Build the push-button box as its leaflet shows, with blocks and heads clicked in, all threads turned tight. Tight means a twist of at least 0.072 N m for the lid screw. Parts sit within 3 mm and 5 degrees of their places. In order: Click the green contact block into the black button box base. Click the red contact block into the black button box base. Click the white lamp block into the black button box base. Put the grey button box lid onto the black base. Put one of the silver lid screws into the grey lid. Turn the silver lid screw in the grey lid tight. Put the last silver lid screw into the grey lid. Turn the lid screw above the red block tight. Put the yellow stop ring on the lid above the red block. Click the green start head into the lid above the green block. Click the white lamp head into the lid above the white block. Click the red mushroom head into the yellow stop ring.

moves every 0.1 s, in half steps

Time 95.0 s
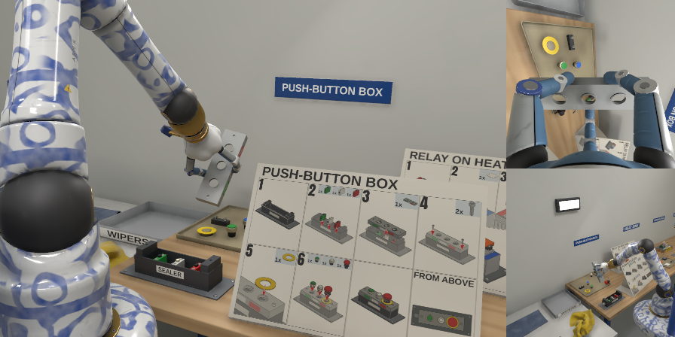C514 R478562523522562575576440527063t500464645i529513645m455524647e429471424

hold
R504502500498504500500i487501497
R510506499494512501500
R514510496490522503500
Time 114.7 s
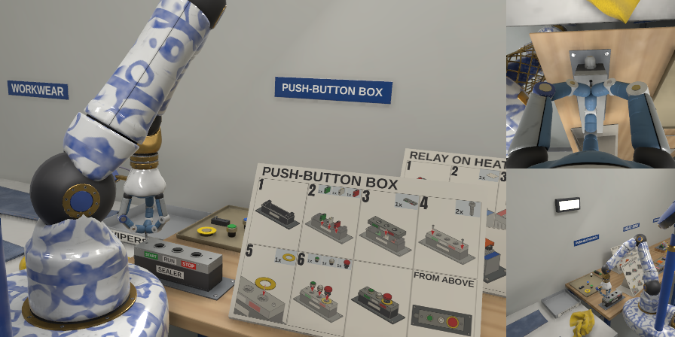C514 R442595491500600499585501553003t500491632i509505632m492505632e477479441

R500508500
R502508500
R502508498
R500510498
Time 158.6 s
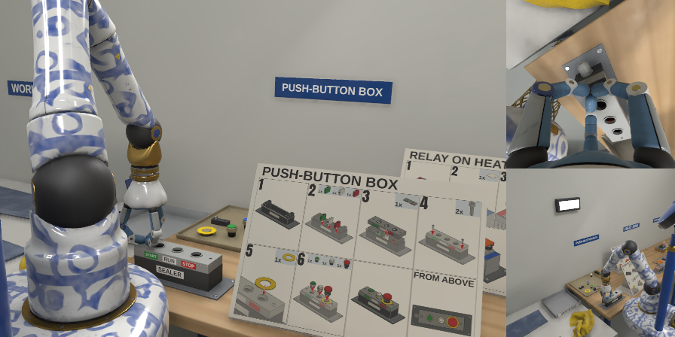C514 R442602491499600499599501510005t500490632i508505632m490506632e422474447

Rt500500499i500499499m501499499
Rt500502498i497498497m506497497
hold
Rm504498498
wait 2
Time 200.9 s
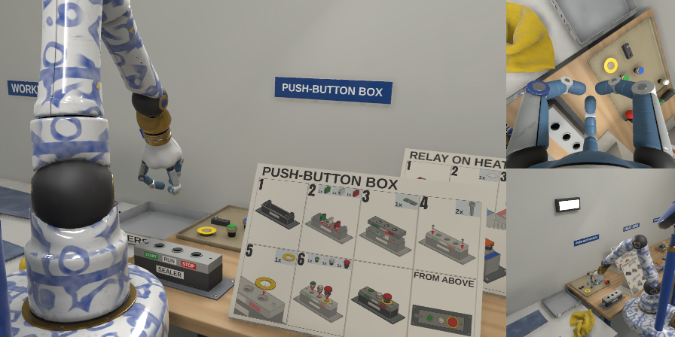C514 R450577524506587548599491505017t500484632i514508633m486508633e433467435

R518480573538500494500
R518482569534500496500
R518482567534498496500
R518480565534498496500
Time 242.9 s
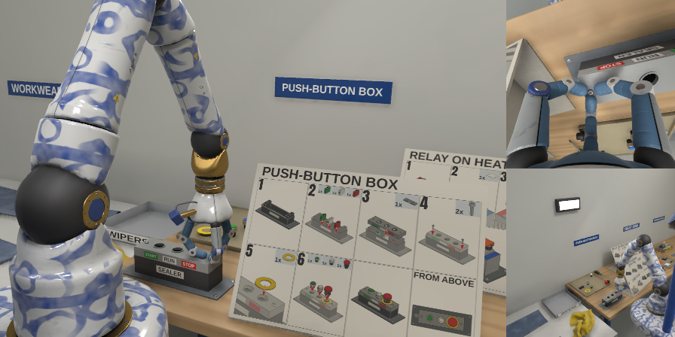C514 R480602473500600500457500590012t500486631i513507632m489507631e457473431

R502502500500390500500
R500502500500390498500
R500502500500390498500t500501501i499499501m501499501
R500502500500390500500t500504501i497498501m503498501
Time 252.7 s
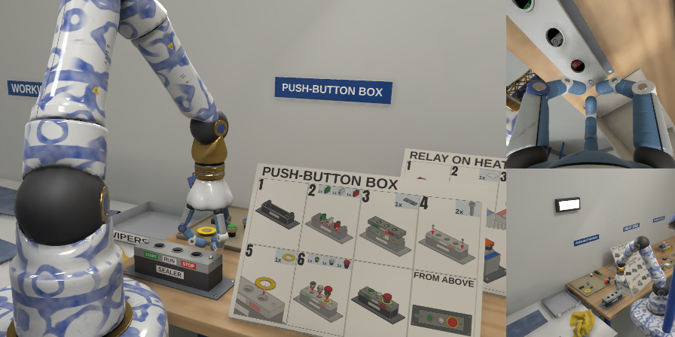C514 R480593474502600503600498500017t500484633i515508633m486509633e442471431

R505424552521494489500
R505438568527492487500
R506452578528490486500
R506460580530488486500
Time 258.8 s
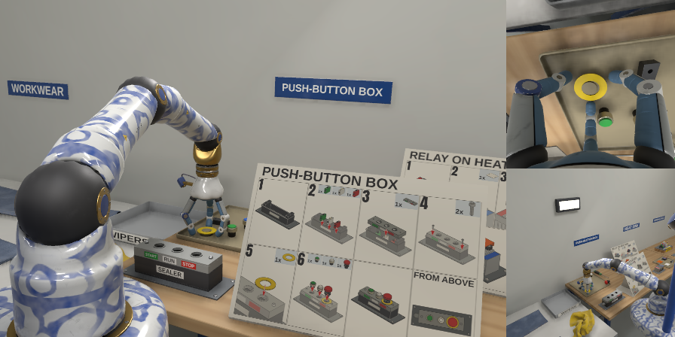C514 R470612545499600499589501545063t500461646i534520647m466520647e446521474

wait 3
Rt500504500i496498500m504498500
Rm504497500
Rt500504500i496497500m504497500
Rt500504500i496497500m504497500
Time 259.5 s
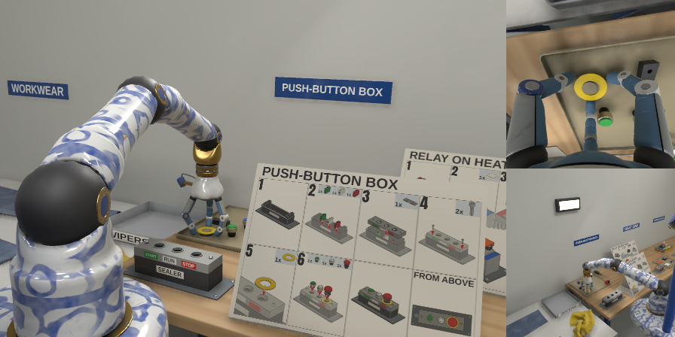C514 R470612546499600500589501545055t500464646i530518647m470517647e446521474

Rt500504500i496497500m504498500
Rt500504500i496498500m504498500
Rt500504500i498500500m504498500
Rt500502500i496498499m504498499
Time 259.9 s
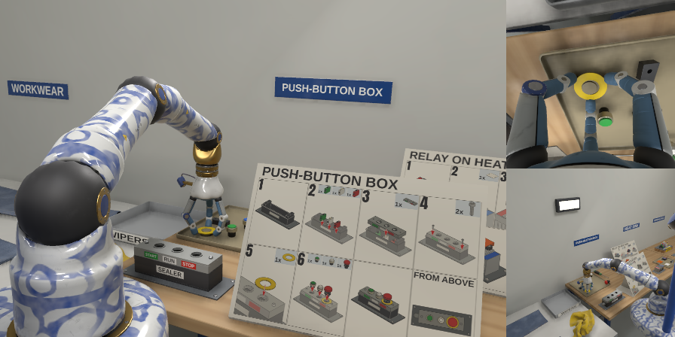C514 R470612546499600500589501545048t500468647i528516647m472516647e446521474

Rt500505498i492495497m508495497
Rt500506497i490494496m509494496
Rm509495497
Rt500506498
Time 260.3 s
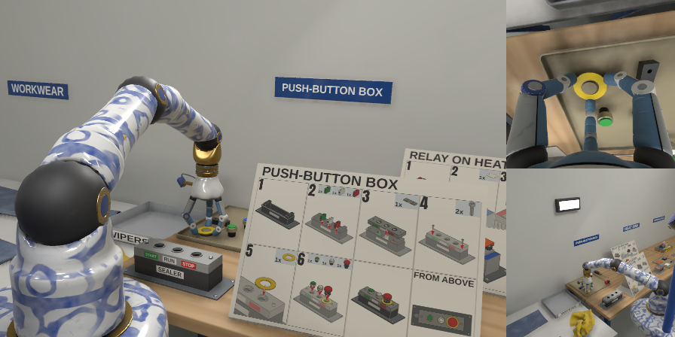C514 R470612546499600500589501545046t500468646i527515646m473515646e446521474

Ri492496498
hold
hold
R500470500
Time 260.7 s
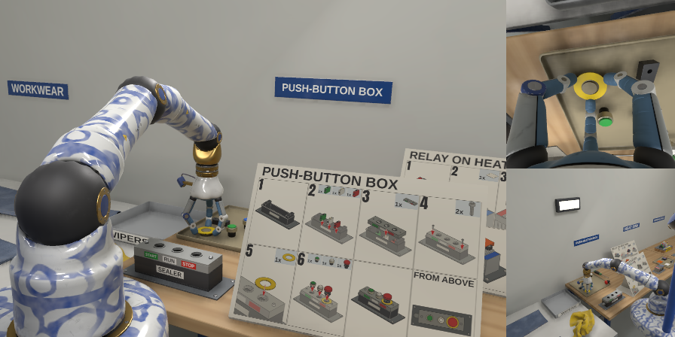C514 R470612546499600500589501545046t500468646i527515646m474515646e446521474

R502440498502502500500
R503420490510508501500e485432474
R506414483518516502500
R507424479523522503500
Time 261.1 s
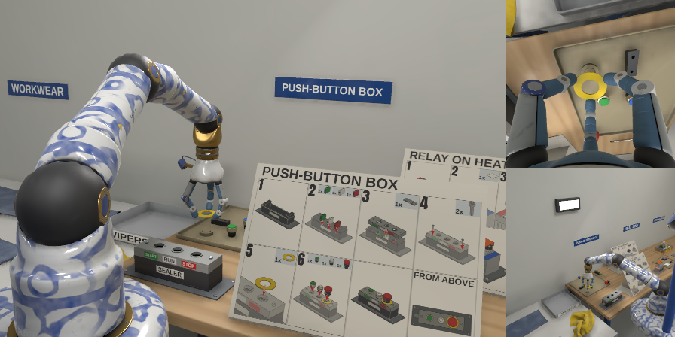C514 R471598544499600507592498540046t500468646i527515646m474515646e444508468

R509440477527524503500
R511452474526524501500
R509452475526524501500
R509452475527524503500
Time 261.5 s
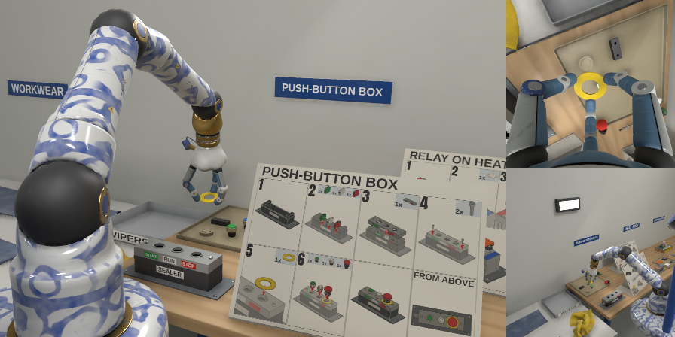C514 R473586540501597526597493522046t500468646i527515646m474515646e441491457

R511452474529526502500
R511452472529526502500
R509454473527526503500
R506456471525526503500
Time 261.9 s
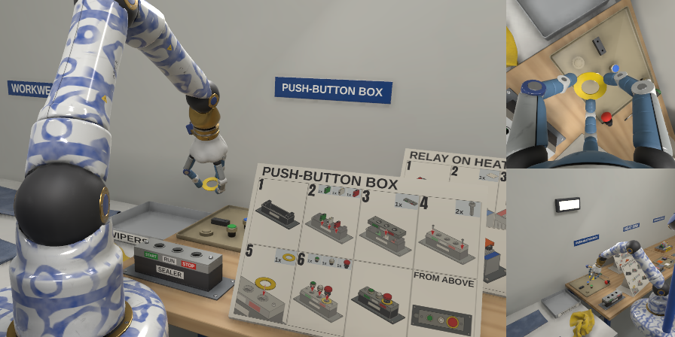C514 R475576534505589545600493502046t500468646i527515646m474515646e441479443

R508460467523528503500
R507464457519532504500
R504472451513534506500
R501482445505534509500
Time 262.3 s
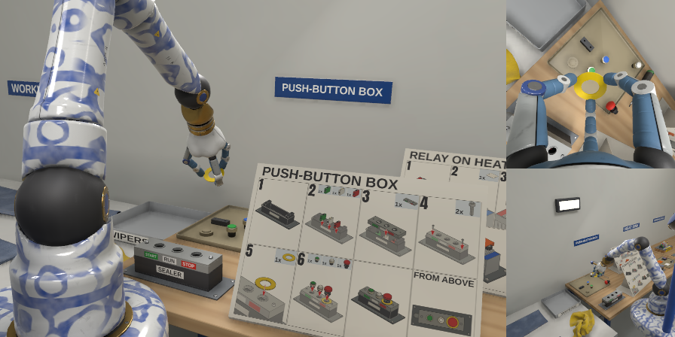C514 R476568526514582555598497479046t500468646i527515646m474515646e439471431

R500492439499534510500
R498504438491534511500i491495497m507495497
R496512436486532514500
R494518438482530514500
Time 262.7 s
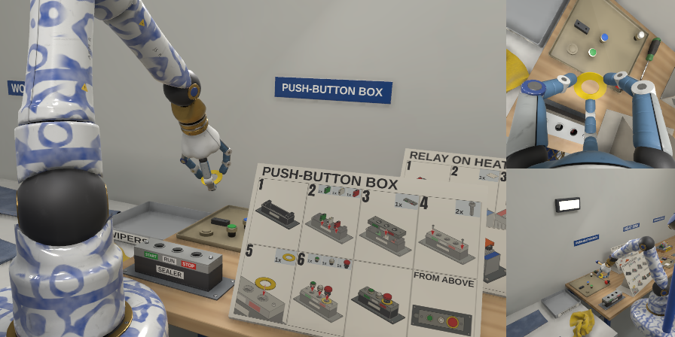C514 R476569513519586548590505456046t500468646i527515646m473515646e433469424

R496524438478528515500
R494528438476526517500
R494530438476526517500
R494528440476526517500
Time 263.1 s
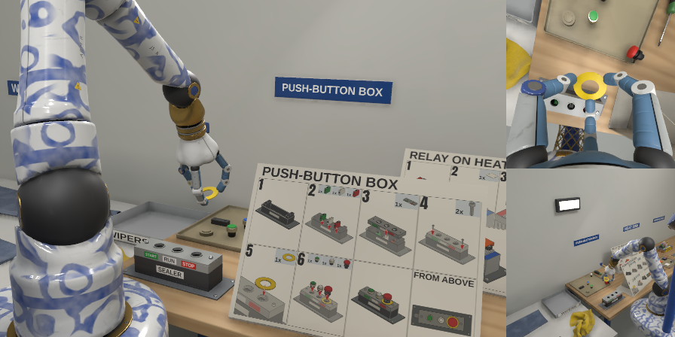C514 R475574499516594531579507439046t500468646i527515646m473515646e430469424

R492528440476524517500e482510520
R492530440474524517500e487510522
R494530440474524517500e493510523
R496536440476524517500
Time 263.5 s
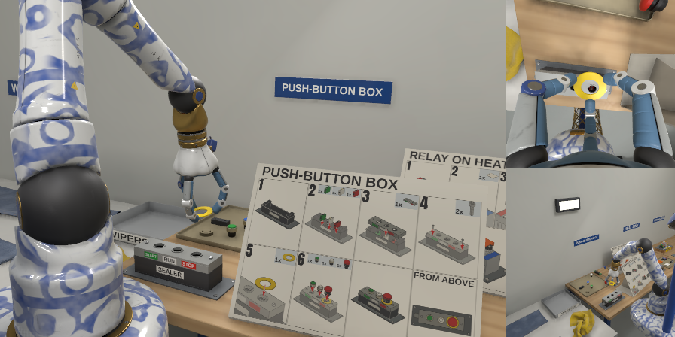C514 R473581486507599512566504425046t500468646i527515646m473515646e428471427

R495542444478524515500
R495550462485516510500
R498552482493508505500
R499534492
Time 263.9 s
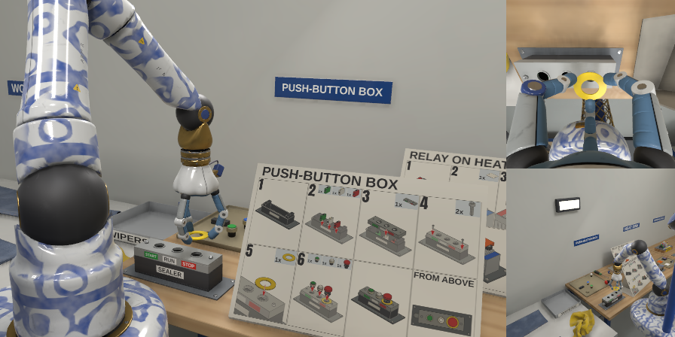C514 R472591478500600500556500417046t500468646i527515646m473515646e428475435

R500512498
hold
hold
hold
Ri492494497m508496498
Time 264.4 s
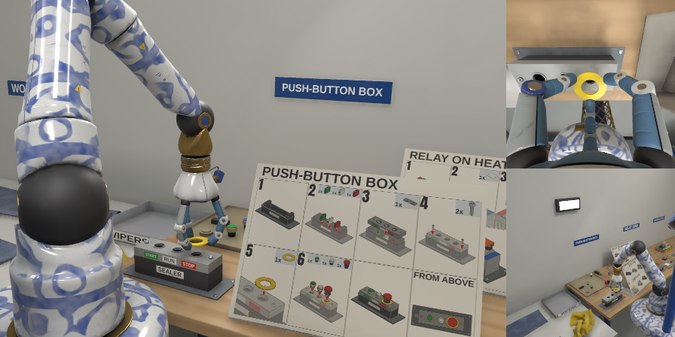C514 R472592477500600500556500417046t500468646i527515646m473515646e428475436

R500506500
R500522500
R502526500500498500500
Rt500505499i494498498m506497498
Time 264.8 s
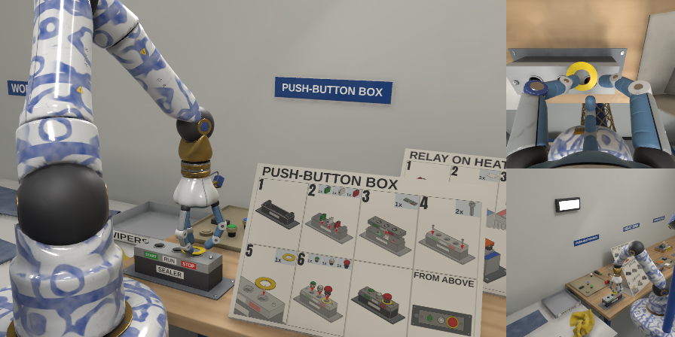C514 R472596477500600500556500417032t500473644i520510644m480511644e428477438

R500502498t500504500i496499500m504498499
Rt500499502i501502503m499501502
Rt500499502i501502503m499501503
Rt500501502i500501503m500500503
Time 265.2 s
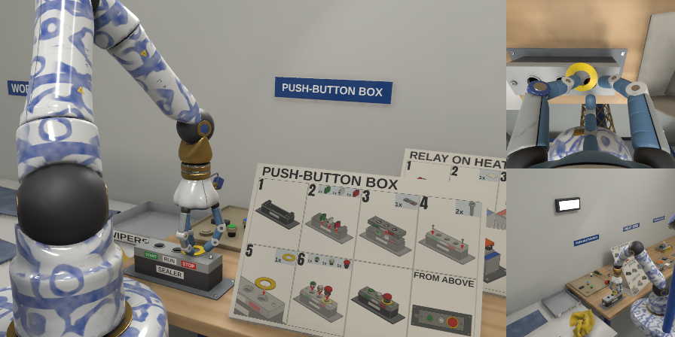C514 R472596477500600500556500417031t500474646i519511646m481511646e428477438

Rt500503501i497499501m502499501
Rt500504500i496498500m504498500
Rt500505500i495497500m505497500
Rt500505500i495497500
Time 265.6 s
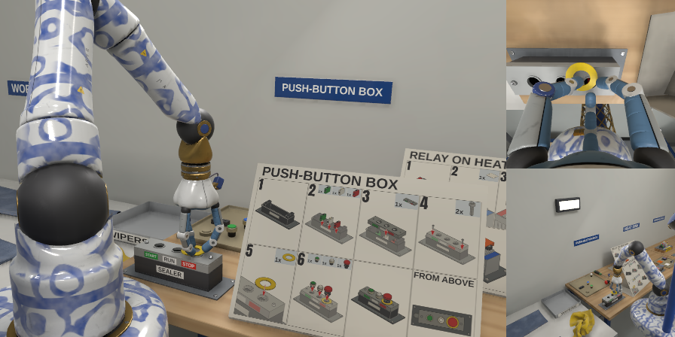C514 R472596477500600500556500417021t500480646i515509647m485509647e428477438

Rt500505500i496497500m504497500
Rt500505500i495497500m505497500
Rt500505500i495497500m505497500
Rt500505500i495497500m505497500
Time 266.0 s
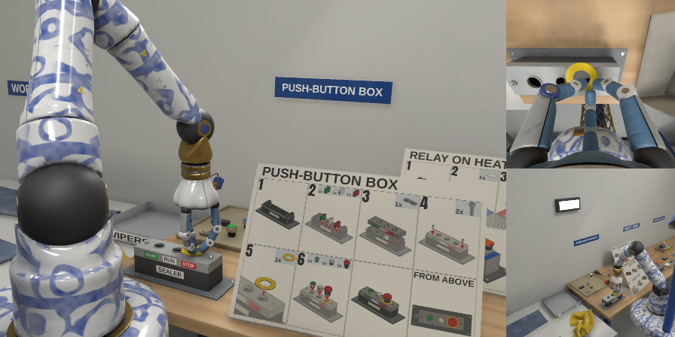C514 R472596477500600500556500417009t500486647i510505647m490506647e428477438

Rt500505500i495497500m505497500
Rt500505500i495497500m505497500
Rt500505500m505498499
R498496502500506500500t500505500m504498499
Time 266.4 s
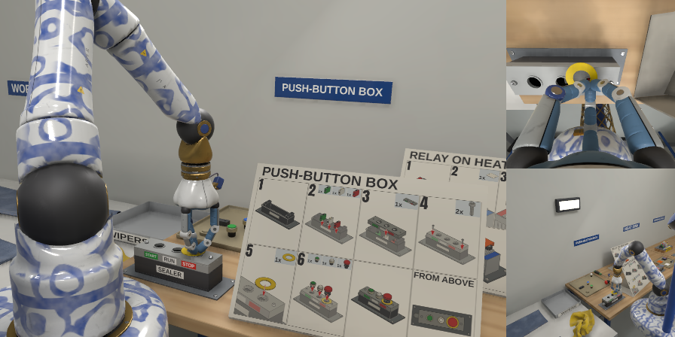C514 R472596477500600500556500417000t500491647i507503648m493504648e428477438

R495488509500518500500t500502499i496498498
R490488515500520500500t500499500i499500499m500500499
R488494520t500487500i510506500m489506500
R490498517500504500500t500475500i523513499m478513499
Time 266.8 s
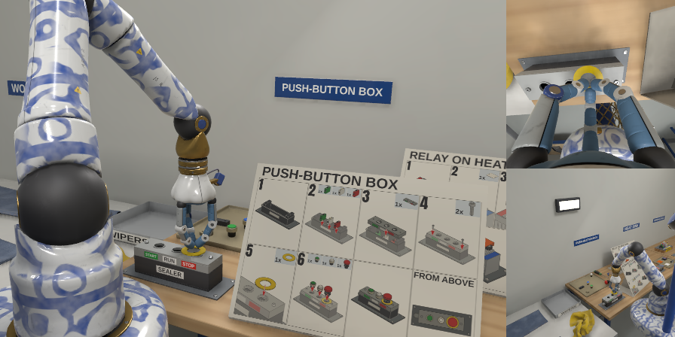C514 R470594480500600500548500412011t500484647i510506648m489506647e426477439

R495500509t500473499i526515499m475515499
hold
hold
hold
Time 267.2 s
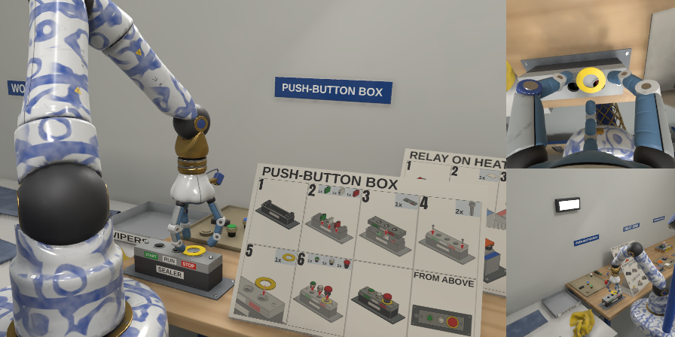C514 R470594481500600500547500412060t500462646i533519647m467519647e426478439

hold
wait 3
R500506500
R500512500
R500516500
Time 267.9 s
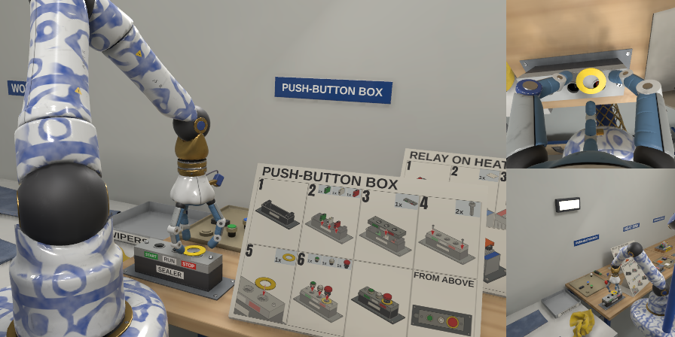C514 R470595481500600500547500412062t500461646i534519647m466519647e426478440

R502516500
hold
hold
hold
Rt500505500i495497500m504498500
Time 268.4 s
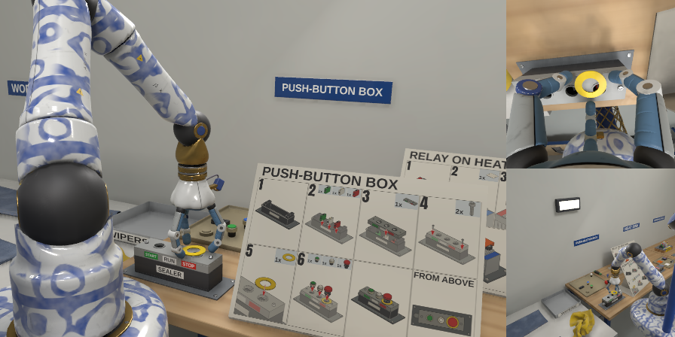C514 R470598481500600500547500412062t500461646i534519647m466519647e426479441

R500500500
Rt500505500m504498500
Rt500501500m502499500
Rt500504499i494496498m506496498
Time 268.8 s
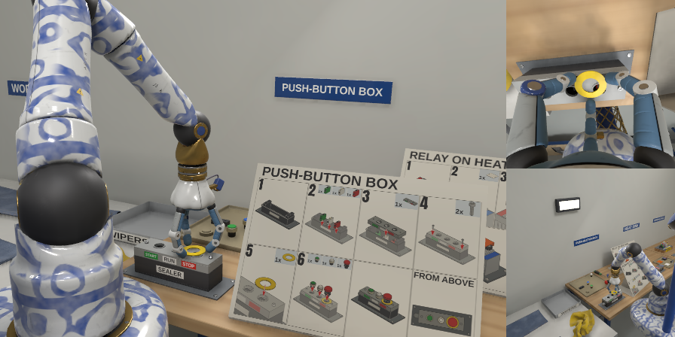C514 R470598481500600500547500412051t500467646i529516647m470517646e426479441

Rt500507498i490494497m510494497
R500500498t500507498
R501500496t500498501i503502501m497502501
R501500496t500495502i506504502m495504502
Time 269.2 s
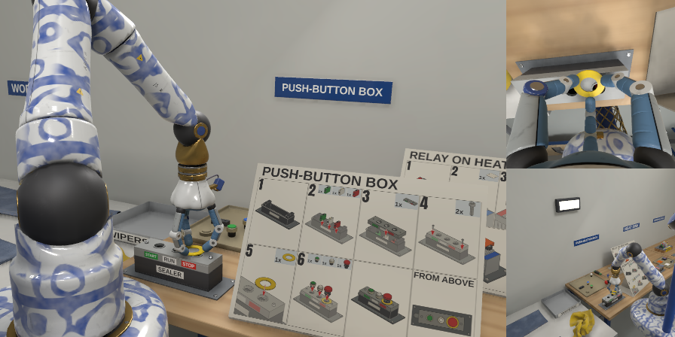C514 R470597481500600500547500412041t500471645i524513645m475514645e426479441

R503500494t500494502i506505502m494504503
R503500494i503502501
R505500491m499500500
R505502491m501500500
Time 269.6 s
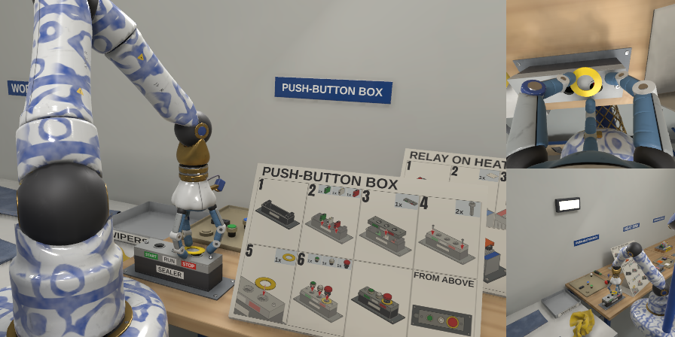C514 R471597479500600500547500412051t500466647i528516647m471516647e427478441

R505502491t500501501
R503500494t500502500i499500500m501500500
R503500494
R503502494
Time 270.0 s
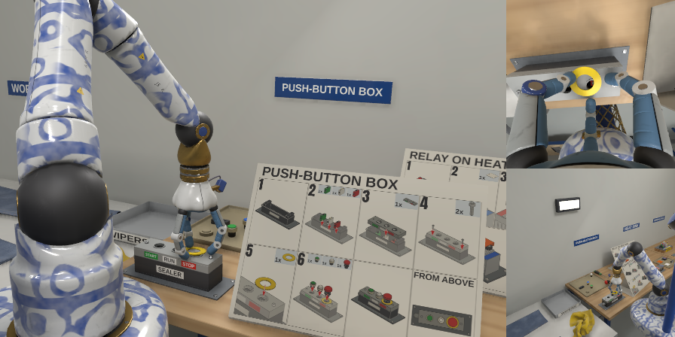C514 R471597478500600500547500412050t500467647i528516647m472516647e427478440

R503502496t500502500
R503500496t500502500
hold
Rt500502499
